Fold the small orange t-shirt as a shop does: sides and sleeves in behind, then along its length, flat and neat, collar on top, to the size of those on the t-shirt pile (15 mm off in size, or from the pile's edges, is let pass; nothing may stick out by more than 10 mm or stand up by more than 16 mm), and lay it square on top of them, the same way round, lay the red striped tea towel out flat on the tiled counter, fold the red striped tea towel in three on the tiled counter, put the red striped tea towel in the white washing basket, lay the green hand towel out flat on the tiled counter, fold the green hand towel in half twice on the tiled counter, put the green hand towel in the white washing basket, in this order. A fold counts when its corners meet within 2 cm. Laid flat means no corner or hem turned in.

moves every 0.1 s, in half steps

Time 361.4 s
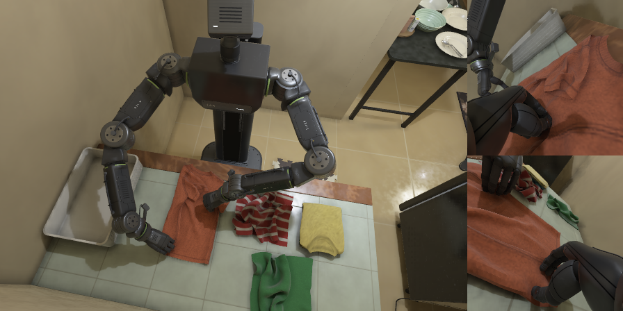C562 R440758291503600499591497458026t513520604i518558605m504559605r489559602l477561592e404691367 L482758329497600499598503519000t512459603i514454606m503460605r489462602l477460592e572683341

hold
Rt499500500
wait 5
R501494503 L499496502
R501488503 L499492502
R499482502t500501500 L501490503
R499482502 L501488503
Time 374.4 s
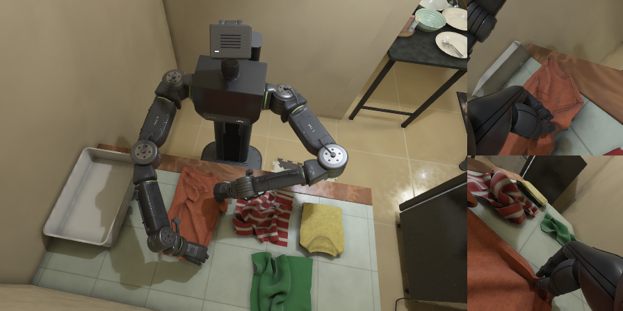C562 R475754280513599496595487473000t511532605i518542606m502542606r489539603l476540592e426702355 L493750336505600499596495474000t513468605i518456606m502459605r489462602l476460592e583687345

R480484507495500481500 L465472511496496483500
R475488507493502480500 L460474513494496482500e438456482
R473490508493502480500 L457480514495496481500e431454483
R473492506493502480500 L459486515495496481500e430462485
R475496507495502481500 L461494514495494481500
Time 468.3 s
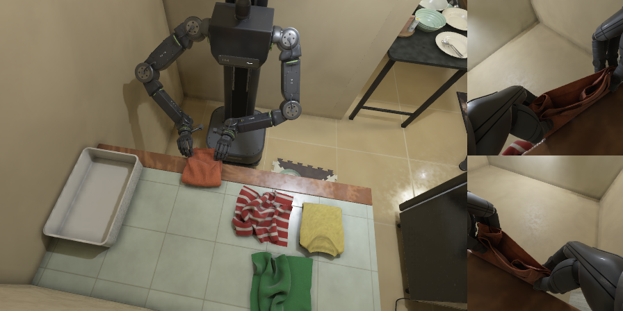C562 R456758386527534410494407463003t513530606i518545606m503546607r489539602l476540592e399731482 L485758381470537412507593536003t514463601i516446606m502449605r489455602l476453592e572747444

Rt507549469i497473485m501485491
Lr500501500
Li500526488
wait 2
R501488498504500500500 L501488498504500500500
R502476496510500498500 L500478496509500499500
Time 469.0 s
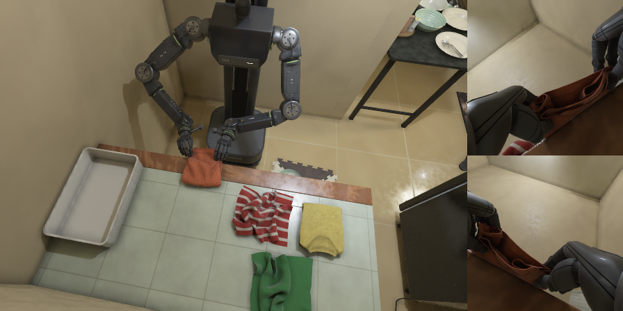C562 R456758386527535410494407463002t514532606i518546607m504547607r489539602l476540592e399731482 L485757381470537412507593537003t515463601i517446606m502450605r489455603l476454592e572747444

R501466494514502497500 L499468493514500497500
R501464494514502497500 L499466493516500498500
R501462494516500498500 L499464493516502498500t504469479
R501462492517500496500 L498462490517502496500
R500460489519500497500 L498462488519502497500
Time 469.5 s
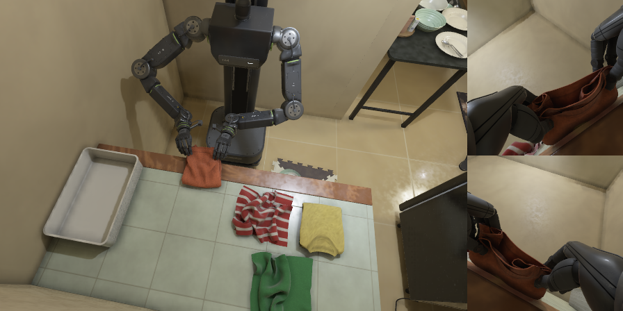C562 R456751384527544414491412453002t513532606i518546607m504546607r489539602l476540592e396726483 L484751379471547417508588547002t515463601i517446606m502450605r489455603l476454592e574745442

R502460486519500497500 L499462487519500497500
R500462485520500498500 L498464484521500496500l501501500
R499462482521500496500 L499464482521500496500e498470475
R500460480521500496500 L499464482521500496500
R501460478521500496500 L501462478521500496500
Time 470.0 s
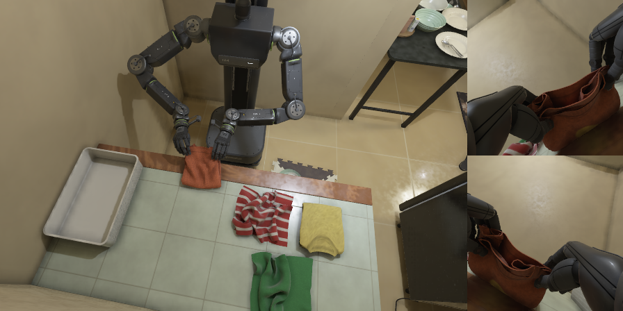C562 R455744381528555422489421440002t513532606i518546607m504546607r489538602l476540592e394720481 L484744376472560425511580559002t515463601i517446606m502450605r489455603l477454592e573740438

R501462478523500497500 L501464478523500497500
R501462478524500495500e496450474 L501464477524500495500i499526488
R499462476524500495500 L501464477524500495500m502512495
R499462476524500495500 L500464474524500495500
R500464474524500495500 L500466474526500496500
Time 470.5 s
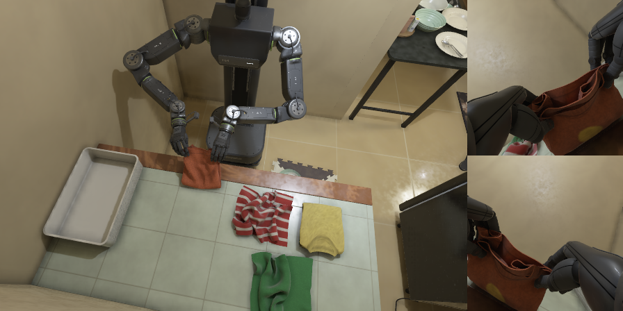C562 R455737376530567432486432428002t513532606i518546607m504546607r489538602l476540592e393710476 L483738371474573436513568572003t515464602i518447606m504450605r489455603l477455592e572733432

R499466471526500496500m500484491 L499466471526500496500t504468479r500501500
R499466471525500498500 L499468471526500496500m500513494e484454476
R499466471525500498500 L500468470524500495500
R501466472526500496500i497472485 L501468472524500495500i498526488
R502464475524500495500 L502466475526500496500t504467478
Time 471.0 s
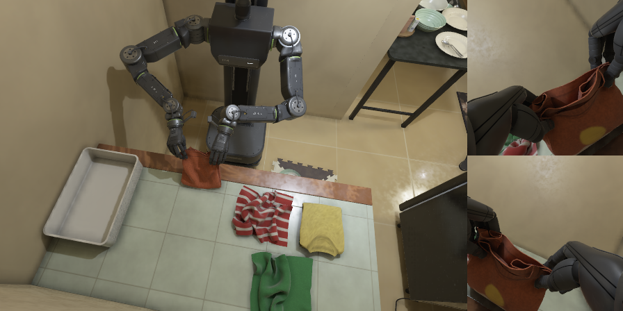C562 R455730370533577445485447416001t513532606i518546607m503546607r489538602l476540592e395699470 L483732365477584451515553583003t515464602i518447606m504451605r489456603l477455592e568724428

R502460479524500495500 L503462477525500498500
R505458483523500497500 L506460481523500497500
R507452488523500497500 L508454486523500497500
R508446491523500497500e522432479 L508448491521502496500i497526488
R510440491521500496500e523432482 L509442493521502496500e488438482
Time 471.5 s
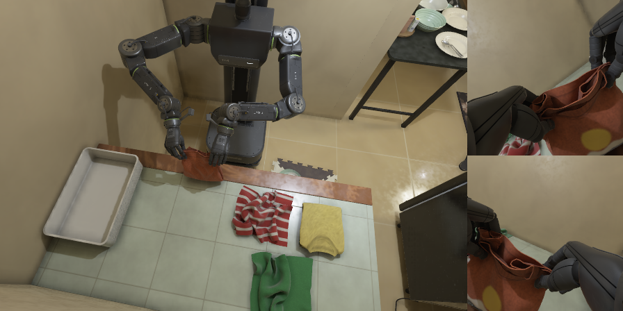C562 R455722366535584459483463409001t513532606i518546607m503546607r489538602l476540592e398687466 L484724361480592466516537591003t515465602i519447606m504451605r489456603l477455592e564716424

R509436493521500496500 L509438493521500496500l500501500e493422482
R511438494519500497500 L511438494519500497500t504466477e496418483
R512442497516500498500 L512440497517500496500e500424489
R516448503512500498500 L515446500512500497500e501432492
R518452508509500499500 L517450505e509440495
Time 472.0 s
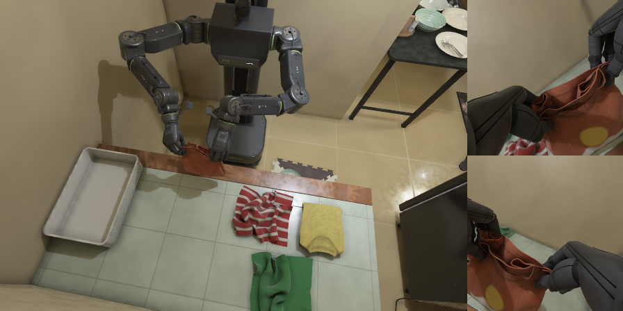C562 R457710365537588470483475405001t513532606i518546607m503546607r489538602l476540592e403676463 L486712360482596479518524595003t515465603i518447606m504451605r489456603l477455592e564700421

R520456515 L519456512504500500500e519446497
R518458519504500500500e505490498 L520458519504500500500e522448501
R519464521e506482502 L521462522504500500500r500501500e524450499
R519468521503500499500 L519466521504500500500e524454504
R514478517503500499500 L513478514e514468504
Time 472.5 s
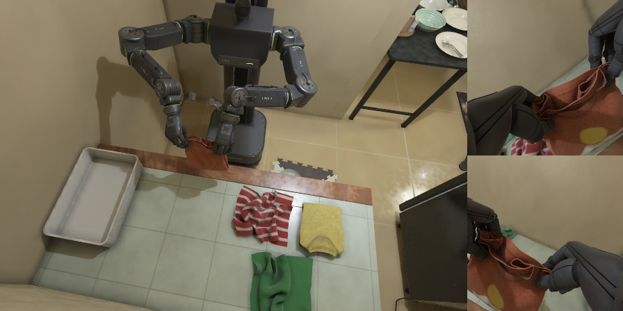C562 R461702368538589473482478404001t513532606i518546607m503546607r489538602l476540592e404672464 L489703363482597482517522596003t515465603i518448606m504451605r489457603l477456592e569689421

hold
hold
hold
hold
hold
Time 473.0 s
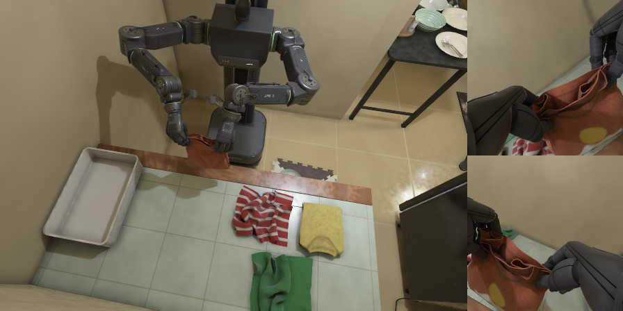C562 R462700369538589474482479404001t513532606i518546607m503546607r489538602l476540592e404671464 L490702363482597482517521596003t515465603i518448606m504451605r489457603l477456592e570687422

hold
L503498503
L502498505
hold
hold
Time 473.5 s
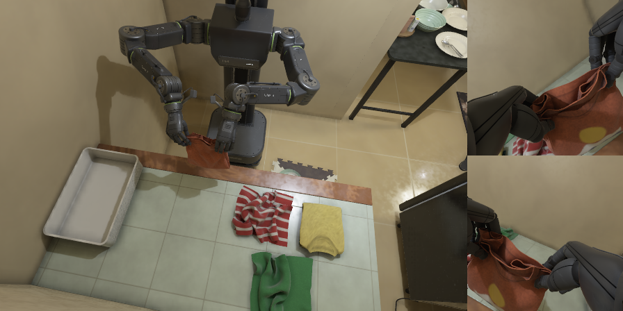C562 R462700369538589474482479404001t513532606i518546607m503546607r489538602l476540592e404671464 L490702364482597482518521596003t515465603i518448606m504451605r489457603l477456592e570687422

hold
hold
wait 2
B504499502
B510499506
R501500498 B518498510
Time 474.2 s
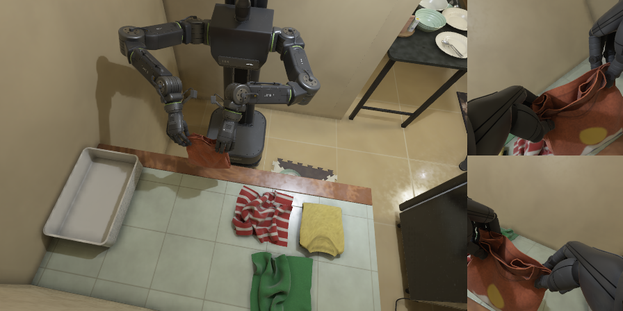C562 R463700367538589474483479404001t513532606i518546607m503546607r489538602l476540592e404671461 L491701363483597482517521596003t515465603i518448606m504451605r489457603l477456592e570687420

B525497513
B531496516
B537495520
B543495523
Li498526488 B547495525
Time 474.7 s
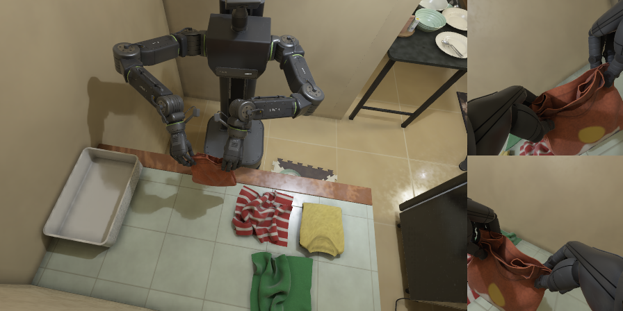C562 R469700346540589477490479403001t513532606i518546607m503546607r489538602l476540592e404671436 L497702343484597481510521597003t515465603i518448606m504451605r489457603l477456592e573687407

B550494527
B552494528
B554494529
Lm500513494 B554494529
B553494529
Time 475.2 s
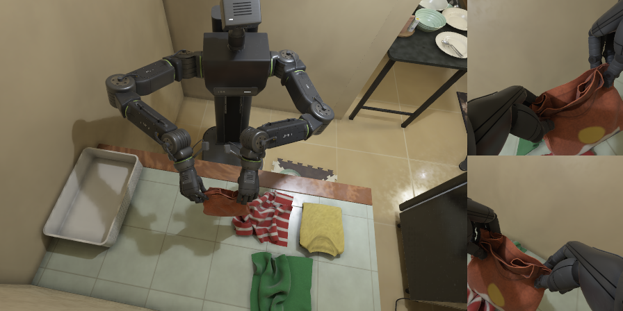C562 R481700314542589481500479402001t513532606i518546607m503546607r489538602l476540592e407671397 L510702314486597479500521598003t514465603i518448606m503451605r489457603l477456592e578687386

B551494528
B549494526
B545495524
B540495522
B535496519
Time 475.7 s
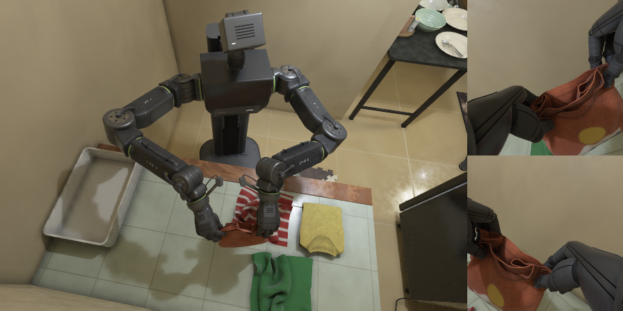C562 R496701287544589486509480403001t514532606i518546607m503545606r489538602l476540592e414671363 L524702290488597478490521597002t514465603i518448606m502452605r489457603l477456592e585687367

B529496515
B522497512
L500498504 B515498508
B508499504
hold
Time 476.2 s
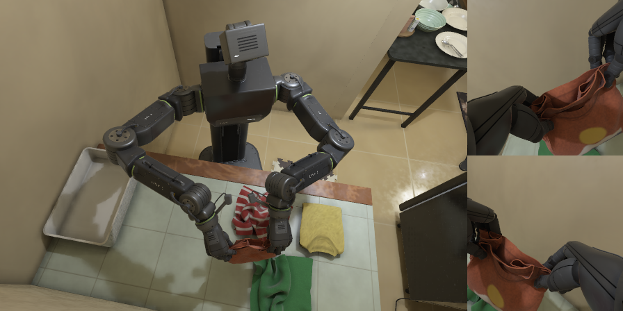C562 R502701276544589487513480403001t514532606i518546607m503545606r489538602l476540592e417671348 L531702280489597478487521597002t513465603i518448606m502452605r489457603l477456592e589687360

hold
hold
hold
hold
hold
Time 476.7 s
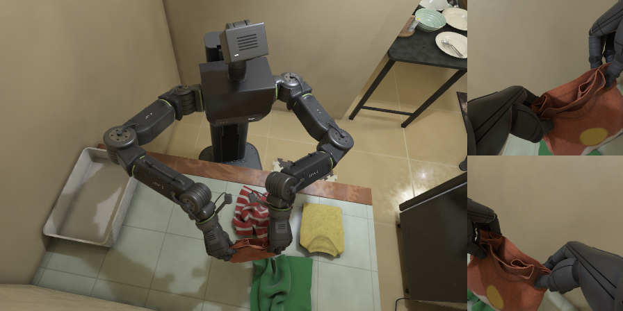C562 R502700276544589487513479403001t514532606i518546607m503545606r489538602l476540592e417671348 L531702280489597478487521597002t513465603i518448606m502452605r489457603l477456592e588687360

hold
hold
hold
hold
hold
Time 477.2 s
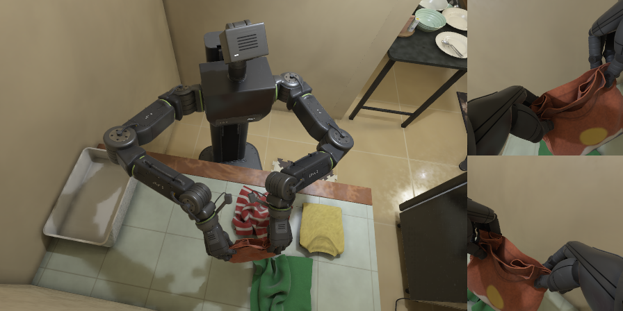C562 R502700276544589487513479403001t514532606i518546607m503545606r489538602l476540592e417671348 L531702280489597478487521597002t513465603i518448606m502452605r489457603l477456592e588687360

hold
hold
hold
hold
hold
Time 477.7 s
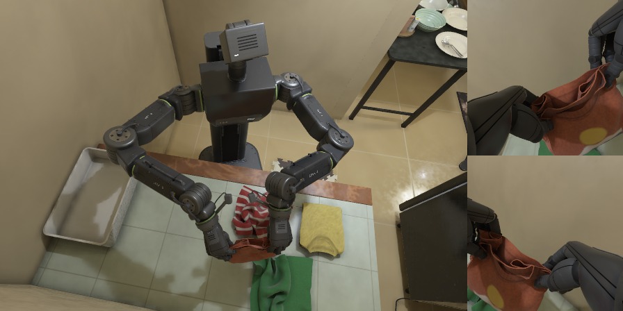C562 R502700276544589487513479403001t514532606i518546607m503545606r489538602l476540592e417671348 L531702280489597478487521597002t513465603i518448606m502452605r489457603l477456592e588687360

hold
hold
hold
hold
hold
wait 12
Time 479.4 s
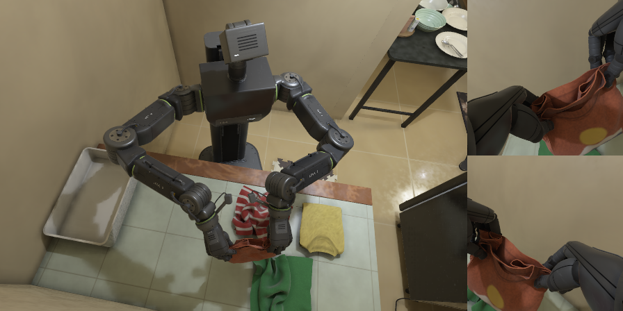C562 R502700276544589487513479403001t514532606i518546607m503545606r489538602l476540592e417671348 L531702280489597478487521597002t513465603i518448606m502452605r489457603l477456592e588687360

R515498511 L514498508e514490508
R530498517500502500500 L529498514500502500500e532484518
R543496523 L543498521e544476525
R549496528500504500500 L550498526502504501500e548474529
R553496529 L554498527e549474532
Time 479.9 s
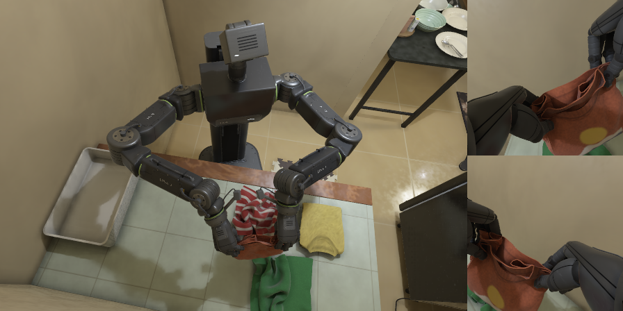C562 R508700279544589487512480403001t514532606i518546607m503545606r489538602l476540592e421670347 L536702283489597478488521597002t513465603i518448606m502452605r489457603l477456592e595683364

R556498533502504501500 L554498527502504501500e549478534
R558498533502504501500 L555498528502504501500e550484536
R560498537 L558500532502504501500
R564496538500504500500 L562498533503504499500
R566498539500504500500 L564498534503504499500
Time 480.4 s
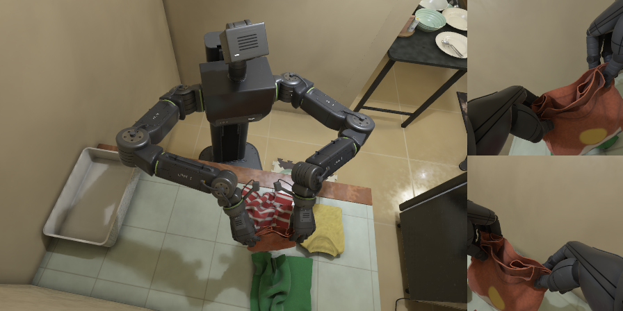C562 R522700286543589486509480402001t514532606i518546607m503545606r489538602l476540592e429667344 L550702289488597479491520598002t513465603i518448606m502452605r489457603l477456592e606681372

R565498541500506500500 L566498535503504499500
R567498542e559484490 L567500535502506501500
R568498544503504499500 L567500537502506501500
R567498546503504499500 L569500538
R567498546503506499500 L569500538503504499500
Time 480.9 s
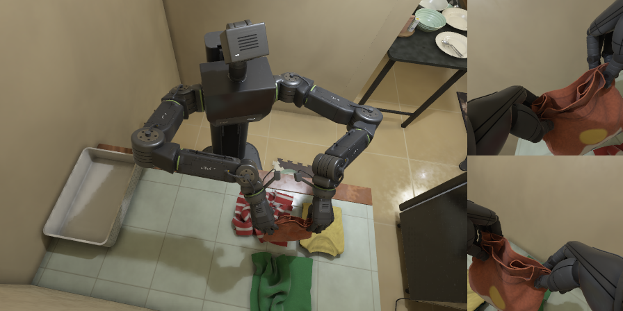C562 R536700295543589486505482402001t514532606i518546607m503545606r489538602l476540592e440664342 L564702296487597480494519598002t514465603i518448606m502452605r489457603l477456592e617683382

R567498546 L568500540503506499500e539506551
R569498547500506500500 L568500540e539508556
R566498548 L568498540502506501500e537508557
R566498550500506500500 L568500540i498527488e534508558
R564498549503506499500 L566500539503506499500
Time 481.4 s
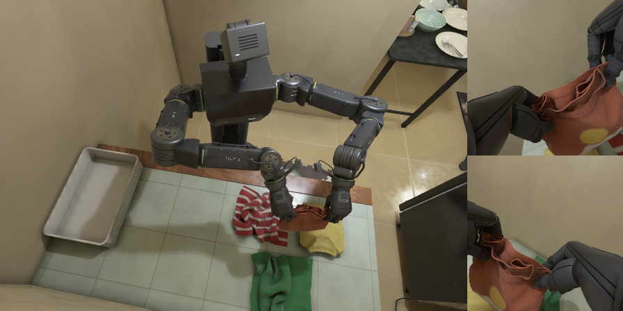C562 R549700304542589484502482402001t514532606i518546607m503545606r489538602l476540592e454661342 L577703304486597481498518598002t514465603i518448606m502452605r489457603l477456592e625685394

R564498549504508500500e572492509 L564500538504506500500t505465477
R562500548504510500500e574490514 L564500538504508500500i498527487r500501500l500501500
R560502548504510500500e575486519 L562502538507510499500m502513494
R558504549505510498500e573486523 L560504539507512499500t505464476
R554504547505510498500e570490524 L558506538507512499500l500501500
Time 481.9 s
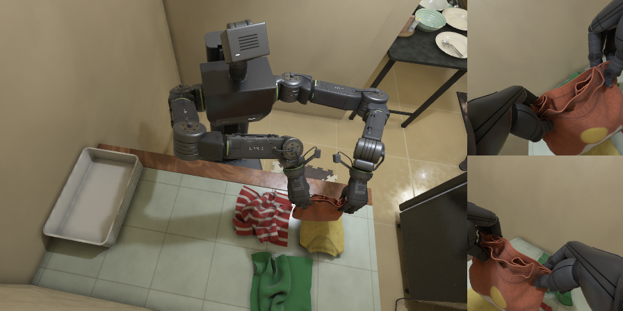C562 R564700314541590485494486401001t513532606i518546607m503545606r489538602l476540592e470658345 L593704312485598486505515599002t514465603i518448606m501453605r489458603l477456592e631687406

R552506546505510498500 L554508536506512501500
R550504545504510500500 L552508535504512500500i498528487r500501500
R548504545504510500500 L549508532505510498500
R545506541504510500500 L548508531505510498500
R542506540504508500500 L544508530505508498500
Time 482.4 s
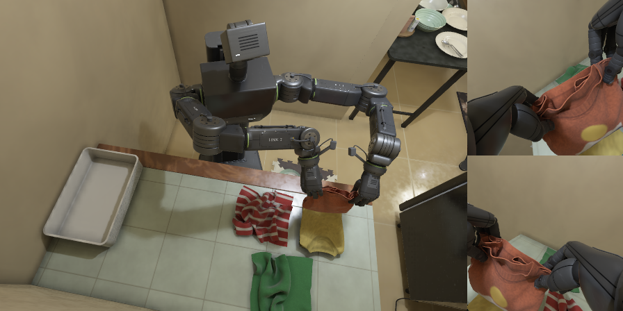C562 R575702323540590485487489401001t513532606i518546607m503546606r489538602l476540592e483658350 L604706319485598491513511599002t514465603i518448606m501453605r489459603l477457592e633689414

R536506537503508499500e551504524 L540508528504508500500t505463475
R532504533503506499500e545496528 L535506526504508500500
R520502524e532494522 L523504518
R510500513501502498500
Lm504512494
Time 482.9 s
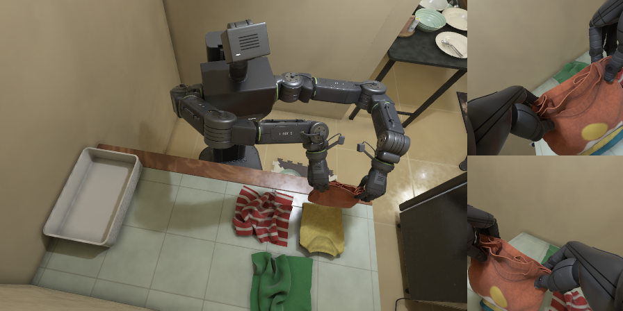C562 R581703328540590485483491402001t513532606i518546607m503546607r489538602l476540592e491658355 L610707323484599494517509598002t514465603i518448607m501453605r489459603l477457592e634690418

hold
hold
hold
Lt503463475
R497498503
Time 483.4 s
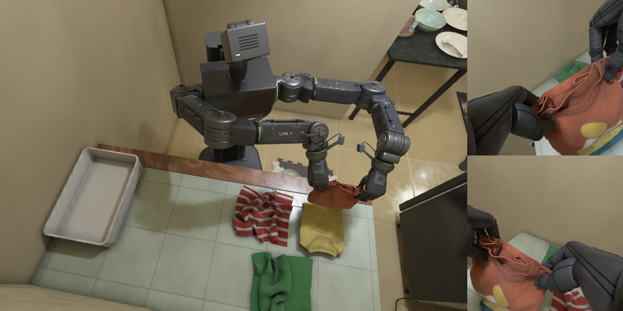C562 R581703328540590485483491402001t513532606i518546607m503546607r489538602l476540592e491658355 L610707323485599494517509598002t517465603i519448607m507453606r489459603l477457592e634690418

R495498502 L495496502m497513493
hold
R495498502
Ll500501500
hold
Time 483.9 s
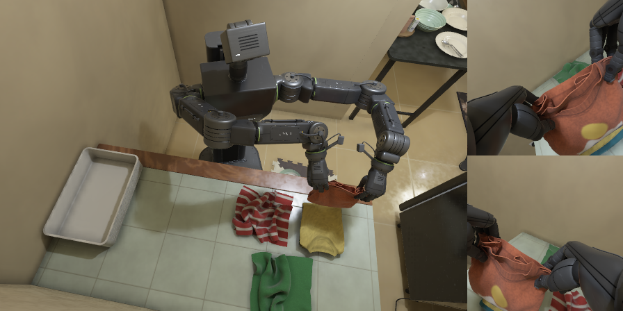C562 R581703328540590485483491402001t513532606i518546607m503546607r489538602l476540592e491658355 L610707323485599494517509598001t515465603i518447607m501455605r489459603l477458592e634690418

hold
hold
hold
hold
hold
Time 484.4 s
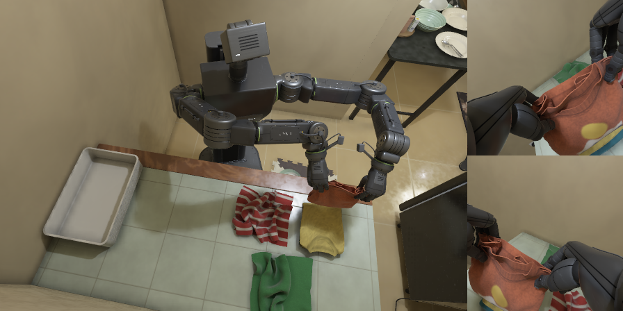C562 R581703328540590485483491402001t513532606i518546607m503546607r489538602l476540592e491658355 L610707323485599494517509598001t515465603i518447607m501455605r489459603l477458592e634690418

hold
hold
hold
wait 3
R495506502503500499500 L495506502503500499500
R492514503504500500500 L493512501504500500500
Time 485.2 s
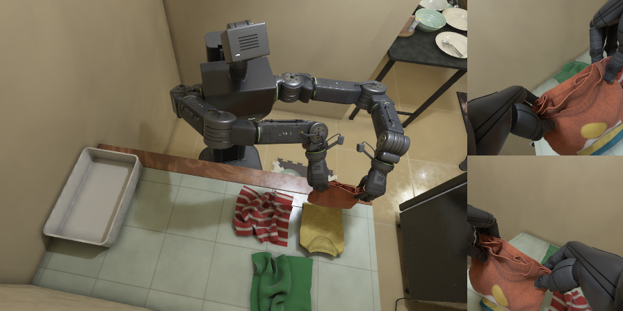C562 R581703328540590485483491402001t513532606i518546607m503546607r489538602l476540592e491658355 L610707323485599494517509598001t515465603i518447607m501455605r489459603l477458592e634690418

R490520502507500499500 L490520502507500499500
R488524502507500499500 L490522502507500499500
R488526502507502499500 L491524501508500497500
R490528502507502499500 L491526501510500498500
R493530501510500498500 L492528499510500498500
